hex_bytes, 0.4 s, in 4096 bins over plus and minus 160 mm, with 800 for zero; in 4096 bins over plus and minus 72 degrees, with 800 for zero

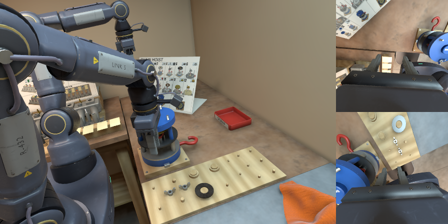R -96 360 501, 0 100 0, -11 0 -99, 30. L -189 212 892, 0 100 0, 28 0 -96, 62. Base. Camera 525, -7 45 89, 99 16 0

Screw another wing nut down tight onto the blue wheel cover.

91A9BABFF7FC801615BAF8008008008008008006EE800800800
